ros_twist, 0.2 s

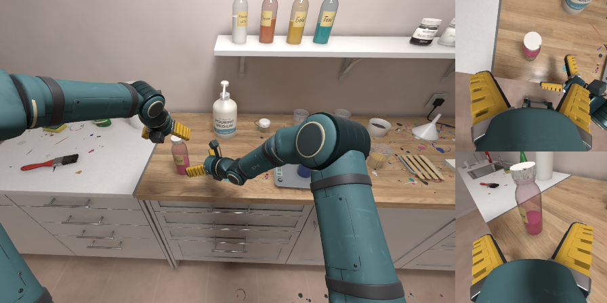R 651 133 1031, 55 77 -33, 82 -58 0, 87. L 614 214 1180, 47 2 -88, 1 -100 -2, 87. Camera 94 3 1584, 74 3 -67, 4 -100 0

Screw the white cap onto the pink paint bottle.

finished: true
